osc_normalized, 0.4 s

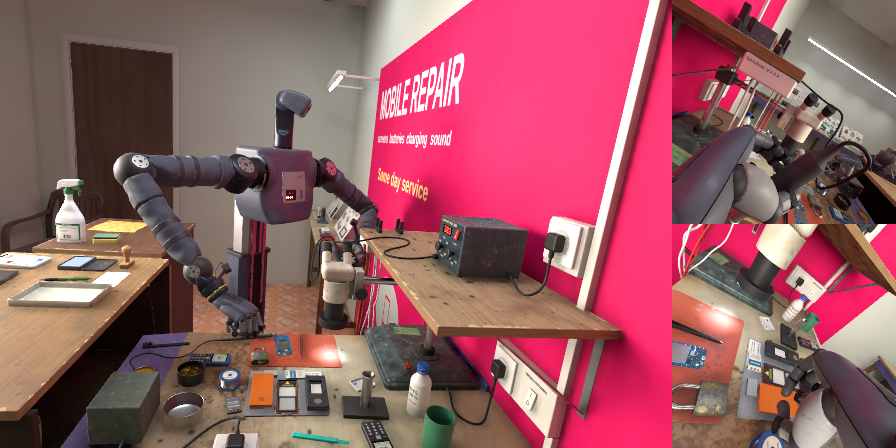R 380 -432 108, 16 7 -99, 91 38 17, 0, tips 17 37 106, 19 57 108, 6 43 74, -10 40 66, -22 39 60. L 352 14 225, -22 -94 -27, -93 28 -23, 25, tips 15 -26 124, 23 -66 125, 6 -66 125, -10 -43 56, -22 -41 51. Base. Camera 1062 -1046 630, -56 80 -21, 80 59 9

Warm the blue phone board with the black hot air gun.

[0.000, 0.000, 0.000, 0.000, 0.000, 0.000, 1.00, 0.000, 0.000, 0.000, 0.000, 0.000, 0.000, 0.000, 0.000, 0.000, 0.000, 0.000, 0.000, 0.000, 0.000, 0.000, 0.121, 0.138, 0.210, 0.381, -0.218, 0.038, 0.80, 0.000, 0.000, 0.000, 0.000, 0.000, 0.000, 0.000, 0.000, 0.000, 0.000, 0.000, 0.000, 0.000, 0.000, 0.000, 0.000, 0.000, 0.000]
